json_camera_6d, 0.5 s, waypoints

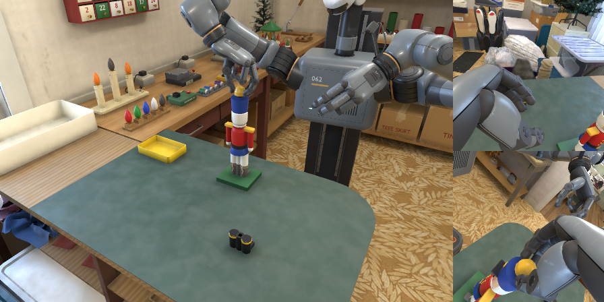R 36 -170 883, 2 86 51, 94 15 -29, 23, tips 17 27 123, 25 66 124, 6 66 125, -14 43 57. L 231 -115 775, -60 43 68, 52 -44 73, 36, tips 17 -21 124, 26 -73 125, 6 -73 125, -13 -40 67. Camera 604, -1 -86 -51
{"right": {"position": [0.036, -0.170, 0.883], "rotation": [0.328, -0.489, 0.808, 0.945, 0.152, -0.291], "gripper": 0.023, "thumb": [0.017, 0.027, 0.123], "index": [0.025, 0.066, 0.124], "middle": [0.006, 0.066, 0.125], "ring": [-0.014, 0.043, 0.057]}, "left": {"position": [0.231, -0.115, 0.775], "rotation": [-0.610, -0.791, -0.040, 0.519, -0.437, 0.735], "gripper": 0.036, "thumb": [0.017, -0.021, 0.124], "index": [0.026, -0.073, 0.125], "middle": [0.006, -0.073, 0.125], "ring": [-0.013, -0.040, 0.067]}}

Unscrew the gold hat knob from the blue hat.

{"right": {"position": [0.036, -0.170, 0.883], "rotation": [0.679, -0.391, 0.621, 0.734, 0.339, -0.589], "gripper": 0.033, "thumb": [0.016, 0.022, 0.123], "index": [0.025, 0.072, 0.124], "middle": [0.006, 0.072, 0.125], "ring": [-0.013, 0.043, 0.057]}, "left": {"position": [0.231, -0.115, 0.775], "rotation": [-0.609, -0.792, -0.039, 0.520, -0.437, 0.734], "gripper": 0.036, "thumb": [0.017, -0.021, 0.124], "index": [0.026, -0.073, 0.125], "middle": [0.006, -0.073, 0.125], "ring": [-0.013, -0.040, 0.067]}}
